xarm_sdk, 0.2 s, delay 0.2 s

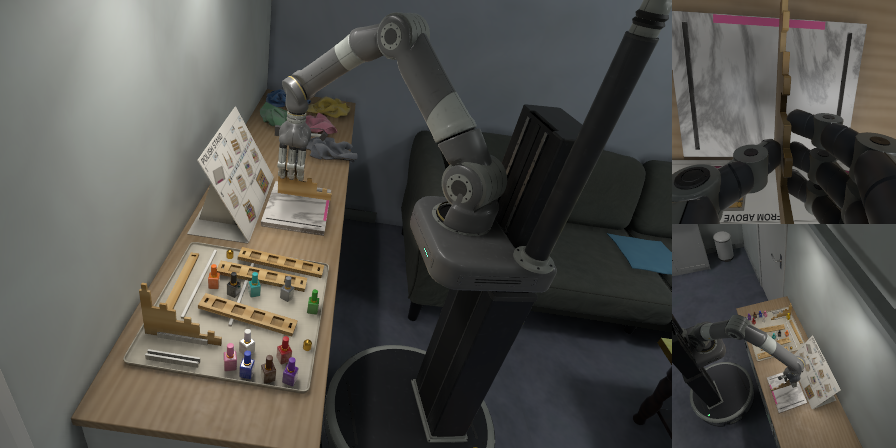R 458 -443 931, -1 7 -100, 18 98 7, 0, tips 0 -13 175, 30 11 178, 0 10 178, -30 10 178. Base. Camera 558 920 1687, -16 -81 -57, -99 10 13
arm.set_servo_cartesian([457.6, -442.5, 930.7, 175.9, -1.4, 169.6])
arm.set_gripper_position(0)
arm.move_thumb(0.0, -12.7, 175.2)
arm.move_index(30.3, 10.6, 178.1)
arm.move_middle(0.0, 10.4, 178.0)
arm.move_ring(-30.3, 10.3, 177.7)
base.move(0.0, 0.0, 0.0)

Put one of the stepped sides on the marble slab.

arm.set_servo_cartesian([451.1, -546.3, 914.8, 176.3, -1.1, 169.5])
arm.move_thumb(0.0, 9.8, 163.2)
arm.move_index(30.3, -3.3, 172.1)
arm.move_middle(0.0, -1.7, 172.5)
arm.move_ring(-30.3, -1.7, 172.5)
base.move(0.2, 0.0, 0.0)
